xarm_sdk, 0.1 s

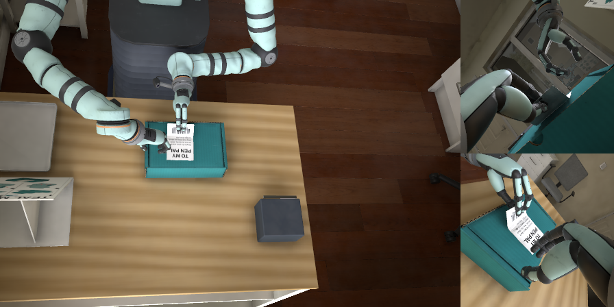R 553 -25 120, 1 0 -100, -3 100 0, 26, tips 13 20 104, 18 59 105, 3 59 106. L 476 54 96, 82 2 -57, -57 -1 -82, 0, tips 13 -37 102, 18 -42 105, 4 -44 104. Base. Camera 1066 -64 1221, -40 21 -89, 7 98 19
right.set_servo_cartesian([553.4, -25.1, 120.0, -179.9, 0.4, -178.4])
right.set_gripper_position(278)
right.move_thumb(12.7, 19.9, 104.4)
right.move_index(17.6, 58.8, 105.1)
right.move_middle(3.3, 59.0, 105.6)
left.set_servo_cartesian([476.4, 54.2, 96.2, -125.0, 0.1, -88.5])
left.set_gripper_position(0)
left.move_thumb(12.9, -36.5, 102.5)
left.move_index(17.7, -42.0, 105.1)
left.move_middle(3.7, -43.8, 104.2)
base.move(0.0, 0.0, 0.0)

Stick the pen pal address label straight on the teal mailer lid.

right.set_servo_cartesian([551.9, 13.4, 115.3, -179.8, 0.4, -178.3])
right.set_gripper_position(276)
right.move_thumb(12.9, 20.3, 104.0)
right.move_index(17.5, 57.9, 105.3)
right.move_middle(3.3, 59.4, 105.3)
left.set_servo_cartesian([478.9, 54.4, 96.1, -125.0, 0.1, -88.1])
left.move_thumb(17.9, -63.7, 86.4)
left.move_index(14.8, -15.5, 87.4)
left.move_middle(4.2, -32.2, 97.2)
base.move(0.0, -0.1, 0.0)
